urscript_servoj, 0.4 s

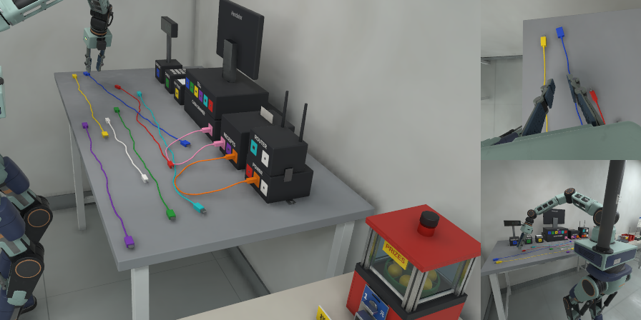R joints -4 61 55 90 -37 38 -40, 436 462 941, -9 42 -90, 97 22 1, 32. Torso joints 419. Base. Camera 154 -1539 1547, 40 79 -46, 91 -41 8
servoj([-0.0674, 1.0592, 0.9567, 1.5699, -0.6500, 0.6667, -0.7068])
rq_move(196)
set_torso([0.419])
set_base([0.000, 0.000, 0.0000])

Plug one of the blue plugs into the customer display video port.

servoj([-0.0664, 1.0589, 0.9571, 1.5707, -0.6499, 0.6664, -0.7071])
set_base([0.000, 0.065, 0.0000])
